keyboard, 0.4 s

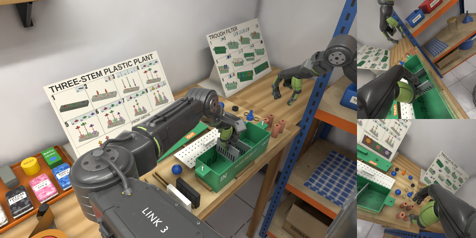R 352 431 697, 0 100 0, -54 0 84, 32, tips 15 23 125, 24 71 125, 6 70 126, -10 40 66, -22 39 59. L 149 500 541, 4 100 0, -75 3 -66, 0, tips 15 -39 124, 24 -53 126, 6 -54 124, -10 -43 56, -22 -42 51. Base. Camera 614, 0 60 80, 100 0 0

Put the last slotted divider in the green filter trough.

L> f5
